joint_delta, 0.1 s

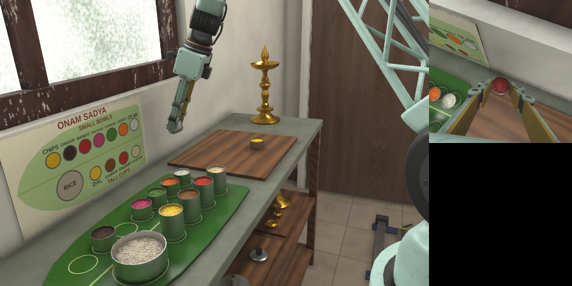R joints 38 38 97 30 37 -77, 773 -459 140, 34 11 -93, 26 -96 -2, 50. Torso joints 27. Base. Camera 147 457 456, 44 -83 -34, -89 -45 -5

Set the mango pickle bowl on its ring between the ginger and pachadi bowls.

R494485534552533377492 B500500500
